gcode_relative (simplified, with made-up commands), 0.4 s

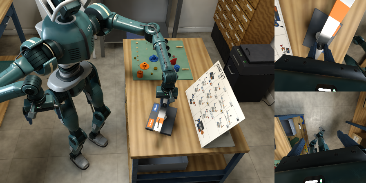R 257 -387 301, 0 -1 -100, -62 -78 0, 110. L 581 124 144, 1 -1 -100, -85 -53 -1, 24. Base. Camera 927 -685 1182, -37 56 -74, 81 58 4

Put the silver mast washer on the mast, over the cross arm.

T2 G91 G1 X-0.6 Y0.7 Z-0.6 A0.0 B0.0 C0.0 S37.9
